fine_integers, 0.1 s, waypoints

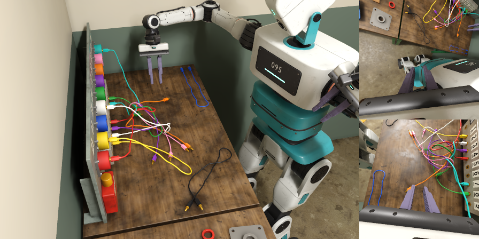R 382 -467 123, 13 35 -93, 94 -34 0, 28. L 164 221 339, 3 -41 -91, 4 -91 41, 28. Base. Camera 896 660 953, -37 -66 -65, -87 49 0
38245,-46675,12267,-23617,-16643,-4603,2814,16420,22111,33937,27199,607,357,2838,0,0,0

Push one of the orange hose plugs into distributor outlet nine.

37040,-45754,11996,-18829,-21231,-3582,2814,16431,22118,33934,27276,601,405,2874,-20,2,1
